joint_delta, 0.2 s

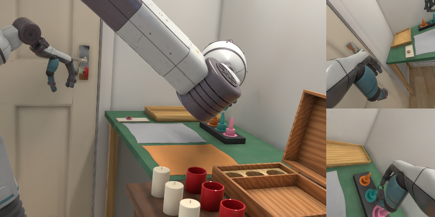R joints 47 33 -40 90 30 -66 27, 789 -201 900, 3 0 -100, 99 14 3, 6, tips 24 39 133, 27 74 136, 8 55 78. L joints -13 25 10 141 16 -74 18, 428 327 930, 14 2 -99, -99 -8 -14, 58, tips 22 -19 153, 30 -97 155, 6 -97 155. Torso joints 556. Base. Camera -432 -942 1198, 74 64 -22, 66 -74 8

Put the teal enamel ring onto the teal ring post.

R497499499498497504501494t502513494i502488494m500500500 L500500500500500500500501t500500500i500500500m500501500 B500500500
